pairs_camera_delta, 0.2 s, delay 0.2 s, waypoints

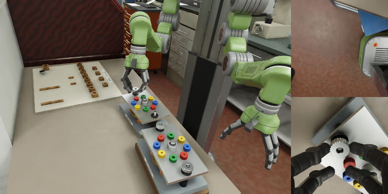R -46 -31 828, -11 92 37, 97 18 -16, 24, tips 18 -19 146, 18 21 147, -18 16 145, -18 -15 145. L 319 157 630, -7 84 54, -64 -45 63, 126, tips 18 74 147, 18 -74 147, -18 -74 147, -18 74 147. Base. Camera 520, 7 -84 -53

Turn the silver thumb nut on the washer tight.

R: position x=-12 y=-6 z=+8 rotation rx=-3.2 ry=+44.7 rz=+28.4 grip=-16 thumb thumb_x=+0 thumb_y=+8 thumb_z=-2 index index_x=+0 index_y=-13 index_z=-4 middle middle_x=+0 middle_y=-5 middle_z=-2 ring ring_x=+0 ring_y=+5 ring_z=-1 | L: position x=+0 y=+0 z=+0 rotation rx=-0.1 ry=+0.0 rz=+0.0 | base forward=+0 left=+0 turn_left=+0.0
